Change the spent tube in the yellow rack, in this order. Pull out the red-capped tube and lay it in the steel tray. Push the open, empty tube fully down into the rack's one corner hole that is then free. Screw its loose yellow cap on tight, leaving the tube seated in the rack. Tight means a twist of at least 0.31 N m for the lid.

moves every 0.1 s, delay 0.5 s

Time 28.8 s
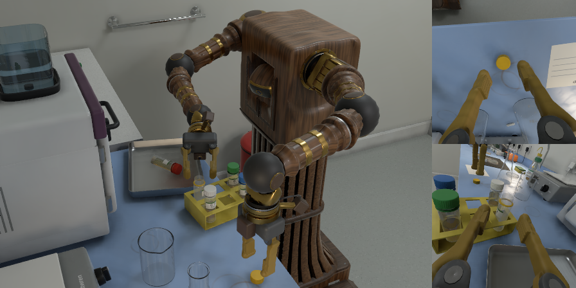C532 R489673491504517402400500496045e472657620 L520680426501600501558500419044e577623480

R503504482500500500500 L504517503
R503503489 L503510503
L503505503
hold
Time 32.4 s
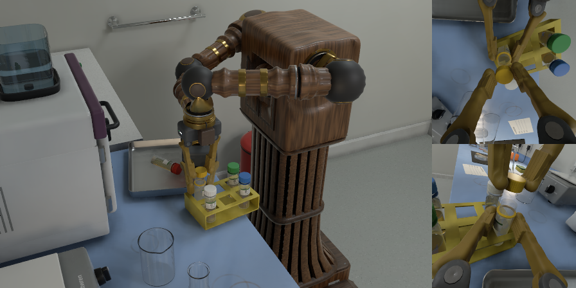C532 R489676480504517402400500496025e481657610 L489664481500600499588500547026e568607487

hold
L504500501
L504502502501500501500
L504504502
L504505502
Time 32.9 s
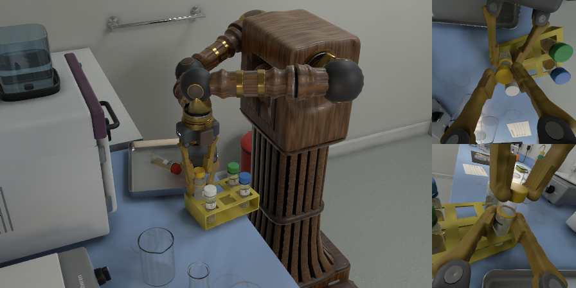C532 R489676480504517402400500496025e481657610 L489665482500600499588500548026e568607487

L503506502
L503506501
L502507501
L502506501
L502504501
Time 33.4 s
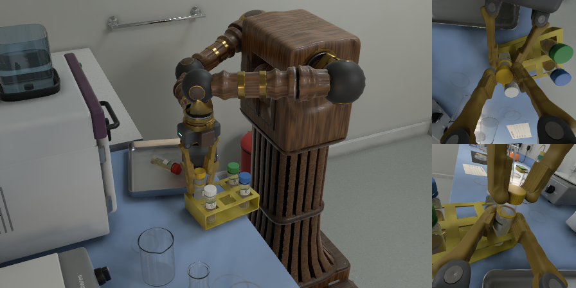C532 R489676480504517402400500496025e481657610 L489666482499600500588501548026e569608486

hold
hold
L502500501500502499500
L502501501500515499500
